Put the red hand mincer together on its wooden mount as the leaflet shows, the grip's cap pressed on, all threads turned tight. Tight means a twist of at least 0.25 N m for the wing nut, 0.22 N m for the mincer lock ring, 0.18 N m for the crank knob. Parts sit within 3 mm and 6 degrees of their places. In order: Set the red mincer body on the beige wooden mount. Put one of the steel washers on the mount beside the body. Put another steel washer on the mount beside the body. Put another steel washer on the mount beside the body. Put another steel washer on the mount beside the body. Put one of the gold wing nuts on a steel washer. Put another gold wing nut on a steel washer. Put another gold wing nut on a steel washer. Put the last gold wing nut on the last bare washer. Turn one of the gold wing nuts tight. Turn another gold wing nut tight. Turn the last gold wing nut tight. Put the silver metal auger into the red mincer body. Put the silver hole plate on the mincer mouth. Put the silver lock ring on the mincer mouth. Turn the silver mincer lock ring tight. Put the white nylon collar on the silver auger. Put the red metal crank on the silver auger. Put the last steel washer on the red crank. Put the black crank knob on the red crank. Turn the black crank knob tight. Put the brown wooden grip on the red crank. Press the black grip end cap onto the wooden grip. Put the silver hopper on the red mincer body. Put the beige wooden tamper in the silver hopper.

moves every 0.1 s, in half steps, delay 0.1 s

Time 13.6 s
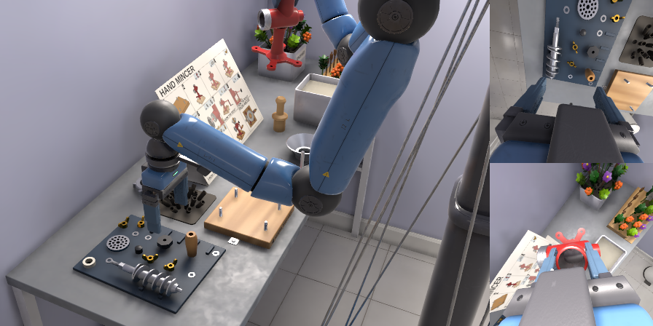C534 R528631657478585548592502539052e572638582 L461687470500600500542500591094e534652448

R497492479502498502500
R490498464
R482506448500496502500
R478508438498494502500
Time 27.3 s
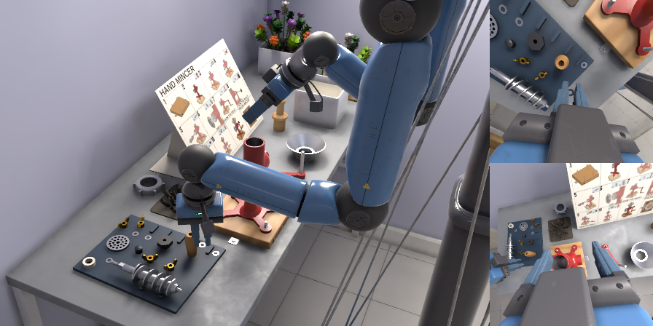C534 R506657534442577526542501591078e603654539 L479706475502599515600498503014e554654442

L515474555505560493500
R498500500500500500500 L511482559507560493500
L508490564509560493500
L507494566509558493500
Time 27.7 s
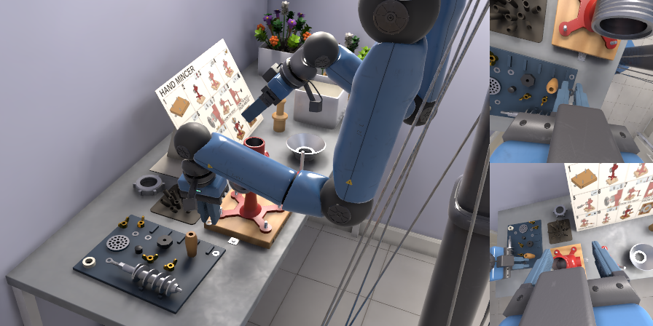C534 R506657534442577527542500591078e604654540 L483701487514598516591494458014e548654444

L507498566509558493500
L507502568509558495500
L509510568511558494500
L513514567513556494500
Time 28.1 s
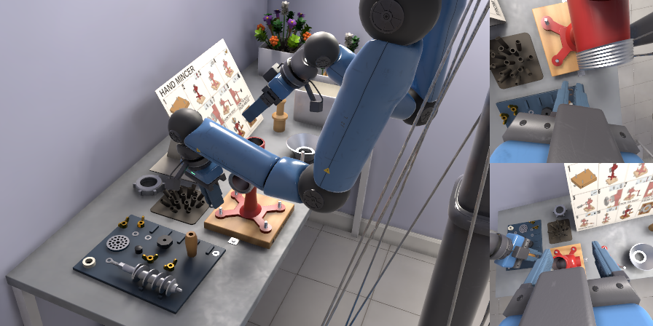C534 R506657534441577527542501591078e604654540 L485702504527595513558494419014e536651454

L518520560511552494500
L520526548511544494500
L515534529509528497500
L508538513504514499500
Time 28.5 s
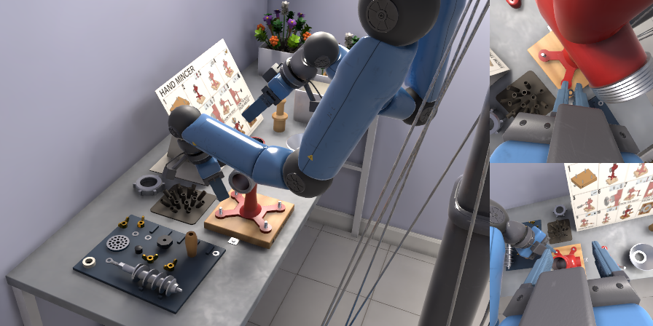C534 R506657534442577527542501591078e604654540 L488706514535593510530499405014e532649459

L503526505
L500514500
L500506498
hold
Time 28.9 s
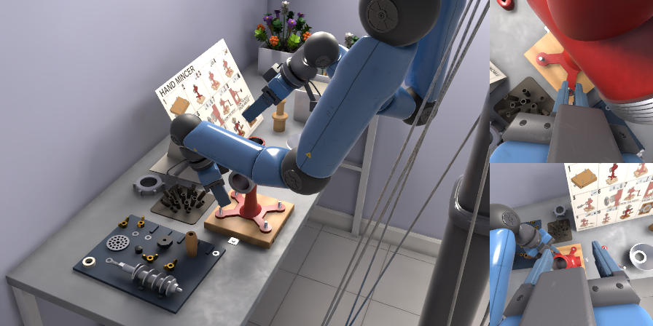C534 R506657534441577527542501591078e604654540 L489712515535593510526500404014e531649461

hold
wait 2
L498504500
L496510501500498502500
L496510501
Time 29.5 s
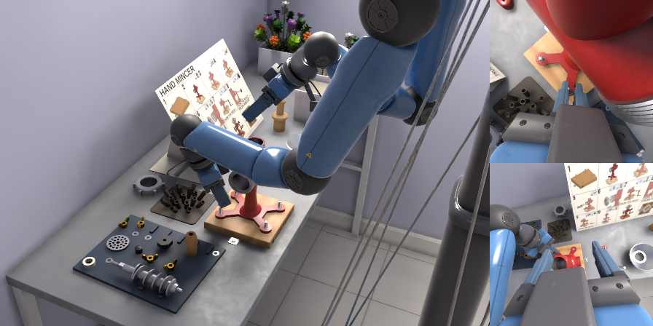C534 R506657534441577527542501591078e604654540 L489712515535593510527500404014e531649461

L498510500
L502510500
L504508503
L504506503
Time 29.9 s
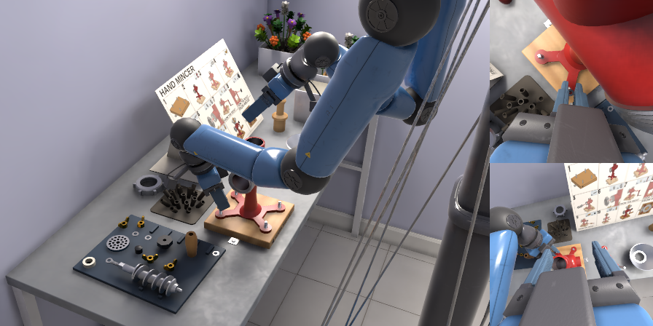C534 R506657534441577527542501591078e604654540 L488715515535593510527500404014e531649461

L500506500
L500506500
L500506500
hold
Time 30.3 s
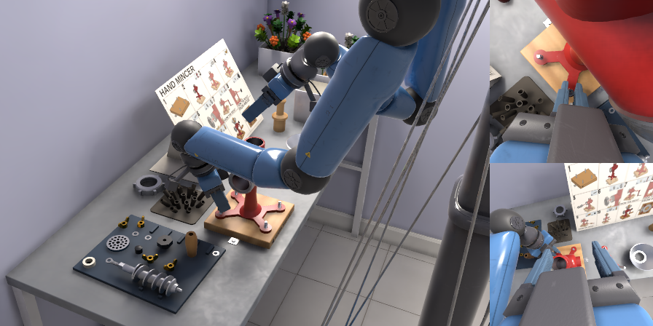C534 R506657534441577527542501591078e604654540 L489716515535593510527500404014e530649461

hold
hold
L500504500
L500510500
L500510500
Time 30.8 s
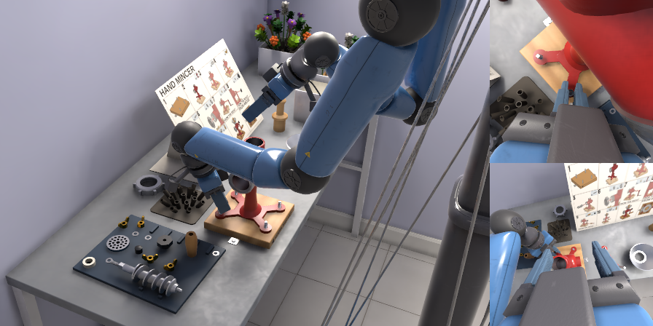C534 R506657534441577527542501591078e604654540 L489717516535593510527500404014e530649461

L500508500
L500504500
hold
hold
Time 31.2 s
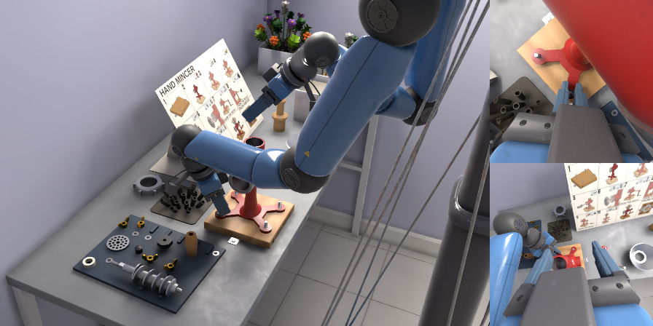C534 R506657534441577527542501591078e604654540 L489719516534593510527500404014e530648461

L500500500500500500510
L500500500500500500508
hold
hold
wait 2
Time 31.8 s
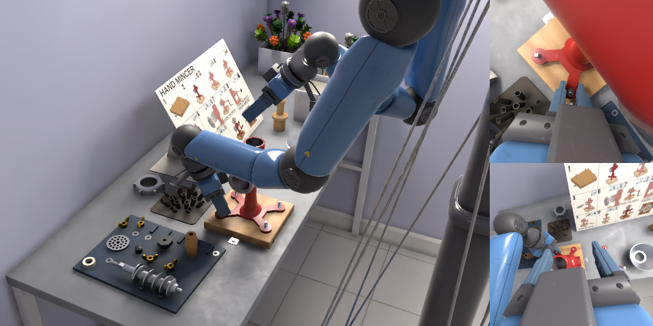C534 R506657534441577527542501591078e604654540 L489719516534593510527500404022e530648461

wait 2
L500486500
L500470498500500500504
L496460497500496500500
L488456496498490500500
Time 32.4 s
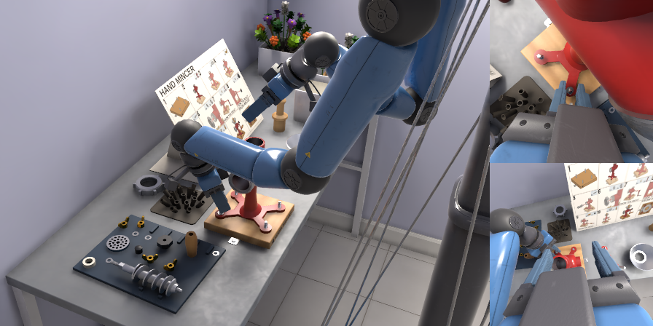C534 R506657534441577527542501591078e604654540 L488713515534593510529500404026e531649460

L477472492498484502500
L464492488497476504500
L446504481493464505500
L431508476491452507500
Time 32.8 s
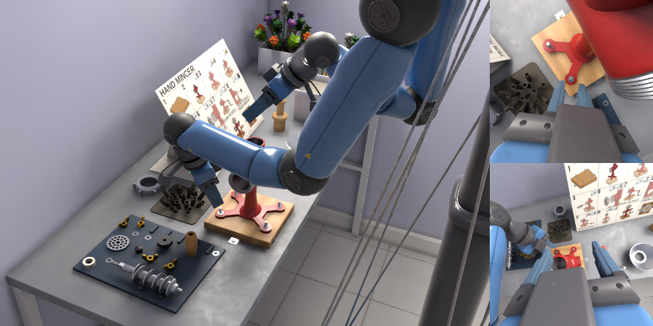C534 R506657534441577527542501591078e604654540 L482710513531594513543499410026e530649460

L423510473490446509500
L417512472490442511500
L416512470490442511500
L418510470490444509500
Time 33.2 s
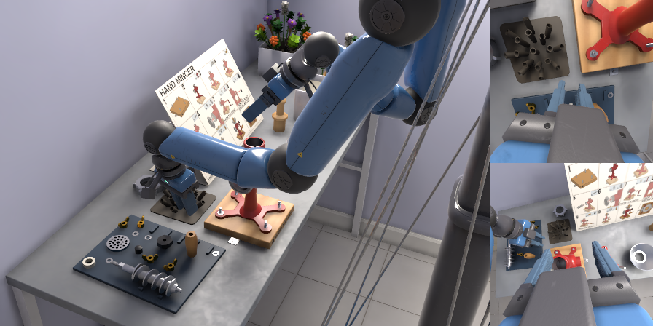C534 R506657534441577527542501591078e604654540 L462713506516597517580497440026e522646459

L424510471492446509500
L429508474492450509500
L445506479493462507500
L462504484495474505500
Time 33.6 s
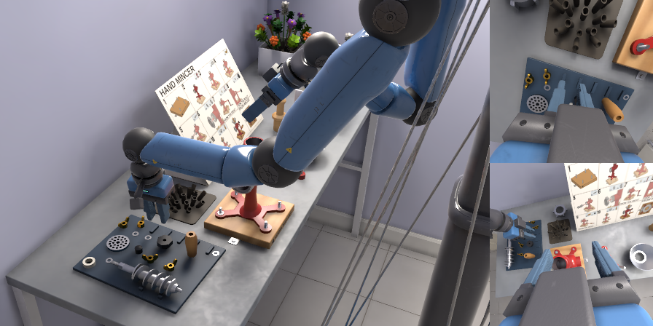C534 R506657534441577527542501591078e604654540 L448715501506599515595499470026e517644459

L477502492497484504500
L490502496498492502500
L496500497
hold
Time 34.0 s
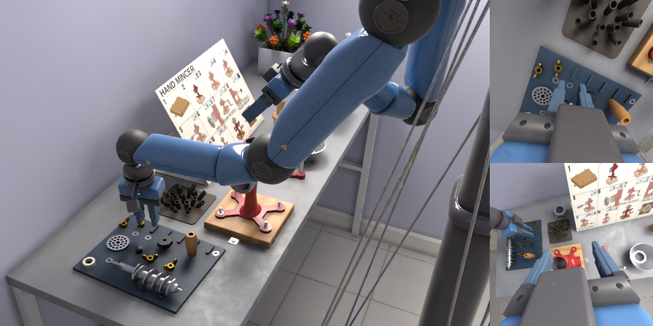C534 R506657534441577527542501591078e604654540 L443715499503599514598500481026e514642460

hold
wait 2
L500510500
L500522500
L500530500
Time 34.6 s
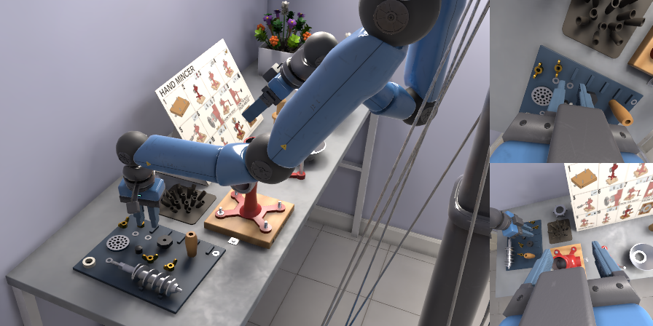C534 R506657534441577527542501591078e604654540 L443717499503599514598500480026e513642460

L500536500500502500500
L500532500
L500524500
L500514500
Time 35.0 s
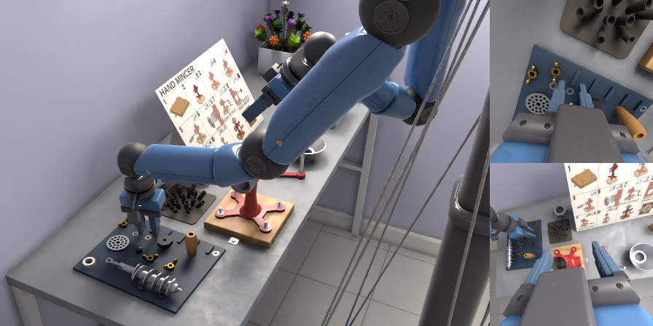C534 R506657534441577527542501591078e604654540 L443724499503599514598500480026e511640461

L500508498
L500504498
hold
hold
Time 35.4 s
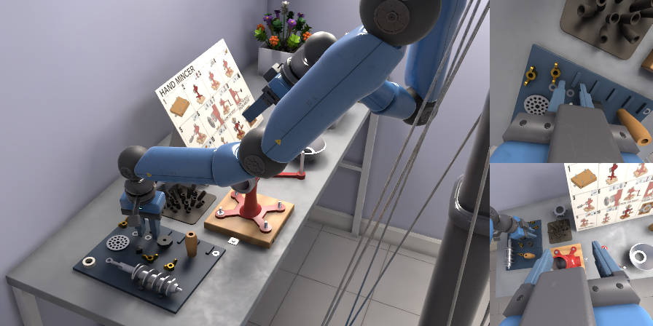C534 R506656534441577527542501591078e604654540 L443725499503599514598500480026e510640461

hold
L502504500500500500474
hold
hold
hold
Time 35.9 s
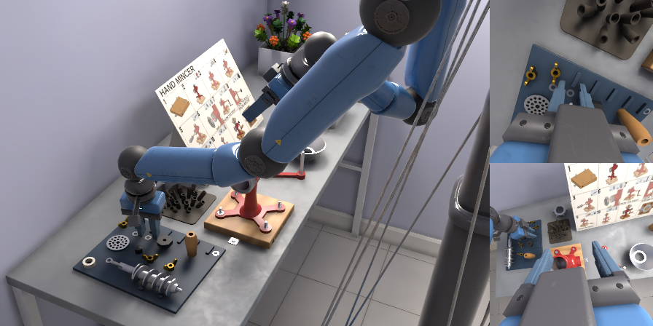C534 R506657534441577527542501591078e604654540 L443725499503599514598500480026e510640461

hold
hold
hold
hold
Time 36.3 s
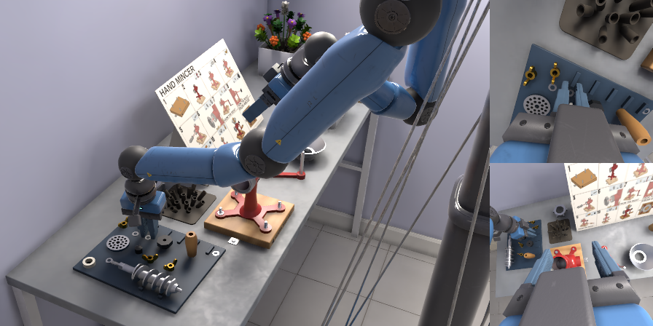C534 R506656534441577527542501591078e604654540 L443725499503599513598500480014e510640461

R504502513500500502500 L500488500
R511504530501500504500 L500470500
R523504555503500507500 L506444511500508500500
R534506575505500509500 L518426525500522498500
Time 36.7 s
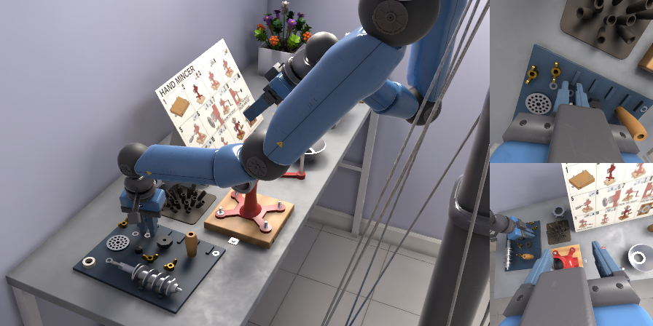C534 R507657539440575527542501591078e611654541 L443721499503599514598500479014e513642460

R541508584504500511500 L535426542499540496500
R539508584504500511500 L551432559499554494500
R531506568505502509500 L559442562501562492500
R520504548505502505500 L559452557502564490500
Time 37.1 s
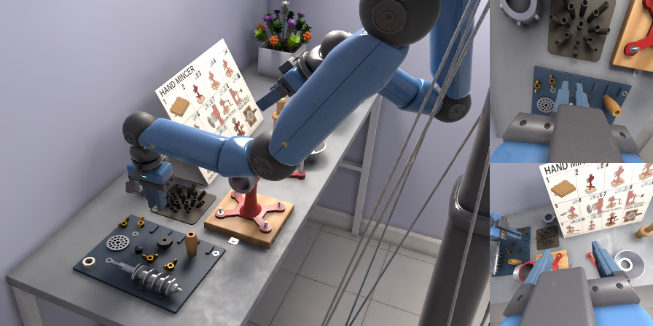C534 R516659557434570529542501591078e628650538 L452705510510599511585497448014e516642465

R510504528504500503500 L560464551502562490500
R504502513 L563472547501562492500
R501500504 L567480546501562492500
R502500502 L570488542504562490500
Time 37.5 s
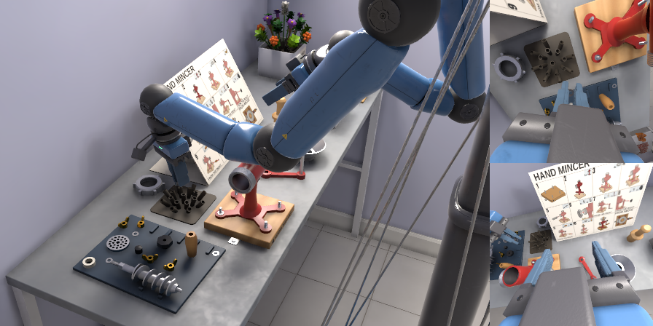C534 R518659562433568530542500591078e631650535 L466698521520598505551494414014e518641471

L571498538504562488500
L569508536504560488500
L570518532504560488500
L570524528506560489500
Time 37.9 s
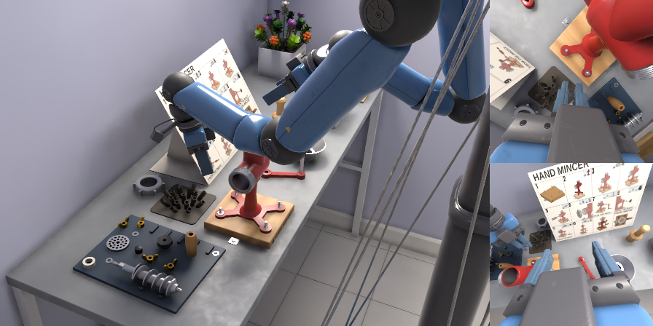C534 R518660562433568531542500591078e631650535 L482698529528596496505494400014e522641476

L567530521506556487500
L560536516504550488500
L543540511503536492500
L525542506503520494500
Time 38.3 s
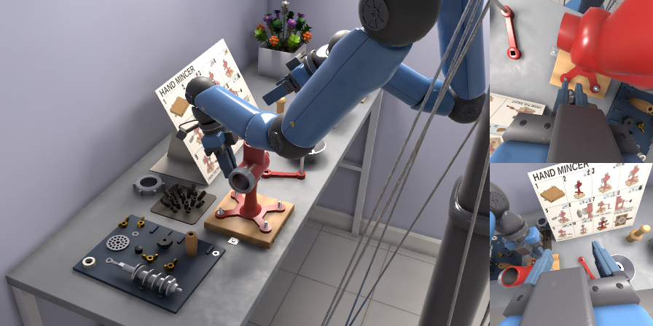C534 R518660562433568531542500591078e631650535 L496706534532594486464498407014e526640480

L512532502
L502518500500502500500
hold
hold
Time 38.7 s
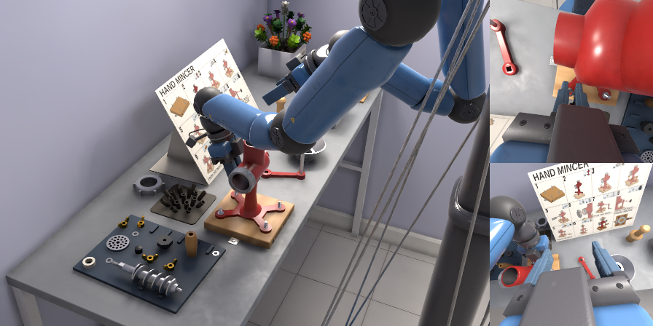C534 R518660562433568531542500591078e631650535 L498712534533593485459500409014e525639481

L500500500
hold
hold
hold
hold
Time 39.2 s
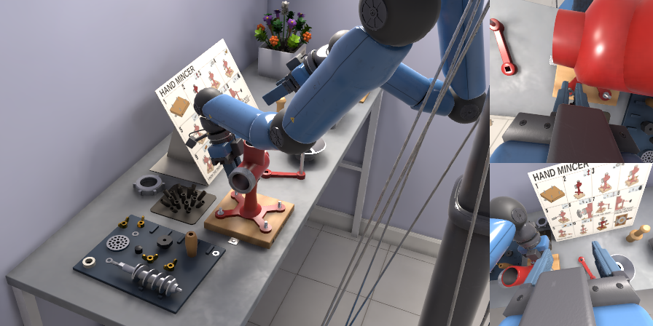C534 R518660562433568531542500591078e631650535 L498712534533593485459500409014e525639481

L498504500502500500500
L498510500
L500512498
L500510500500498498500
L502508500
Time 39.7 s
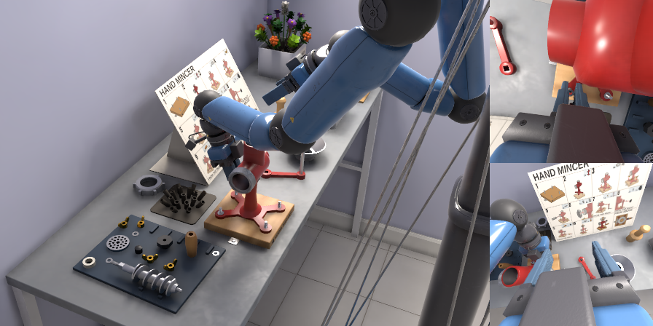C534 R518660562433568531542500591078e631650535 L498713534533593485459500409014e525639481

L502506498
L502508498
L500508500
L500506500
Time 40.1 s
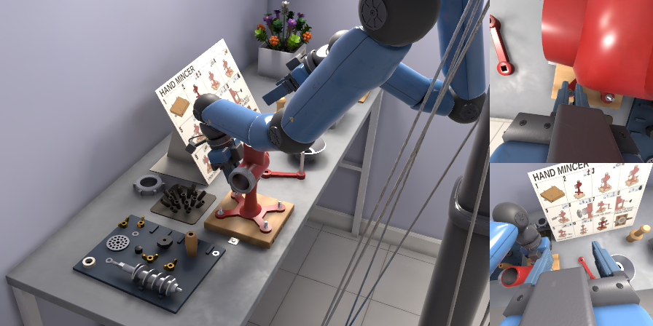C534 R518660562433568531542500591078e631650535 L498716534534593486459501409014e525639482

L500504500
hold
hold
hold
L500506500
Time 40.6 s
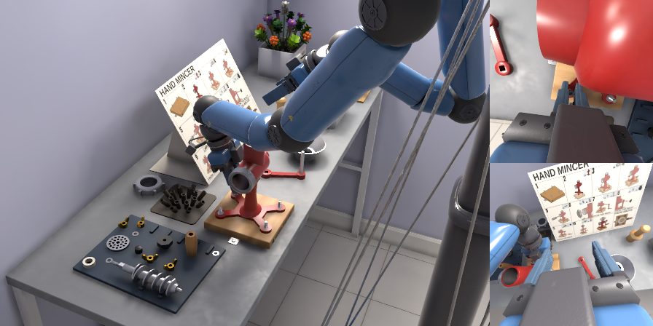C534 R518660562433568531542500591078e631650535 L498716534534593486459501409014e525639482

L500512500
L500510500
L500508500
hold
